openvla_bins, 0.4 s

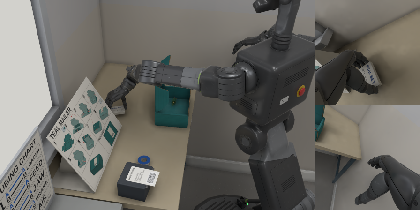R 468 -261 1885, -15 74 65, -81 -47 35, 96, tips 15 -12 123, 21 106 124, 4 107 125, -12 107 122, -28 104 103. L -210 16 1767, -1 81 59, 98 -12 18, 69, tips 15 0 126, 21 -84 125, 4 -85 125, -12 -85 122, -28 -84 109. Base. Camera 1901, 1 -81 -59

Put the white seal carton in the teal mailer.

128 128 128 128 128 128 255 128 128 128 128 128 128 128 128 128 128 128 128 128 128 128 141 76 93 128 128 128 145 128 128 128 128 128 128 128 128 128 128 128 128 128 128 128 128 128 128
